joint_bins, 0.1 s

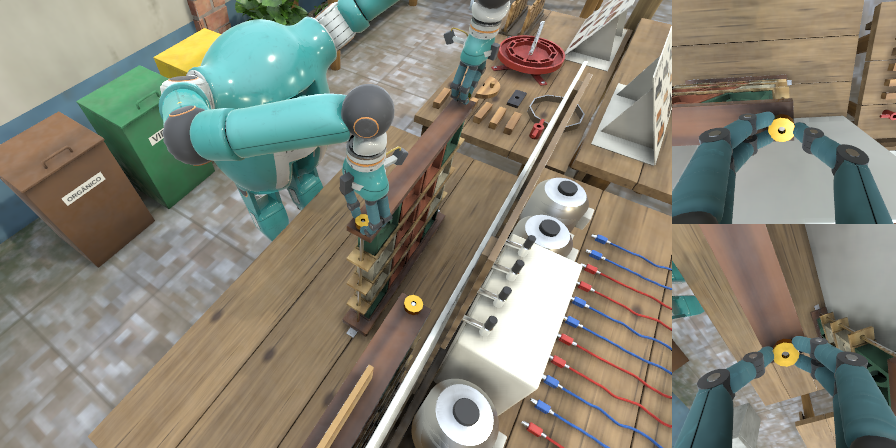R joints 114 49 -77 63 -72 105 -133, 540 -173 484, 0 0 -100, 99 -11 0, 19, tips 0 -18 145, 12 17 146, -12 19 146. L joints 135 74 -110 92 -56 92 134, 443 277 484, 0 0 -100, -11 99 0, 19, tips 0 18 145, 12 -18 146, -12 -18 146. Torso joints 486. Base. Camera 839 -498 1049, -46 40 -80, 68 73 -3

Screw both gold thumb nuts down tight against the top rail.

134 129 118 128 134 124 169 8 128 129 128 128 128 128 128 128 128 125 130 134 129 126 131 89 8 128 129 129 128 128 128 128 128 128 127 128 128 128
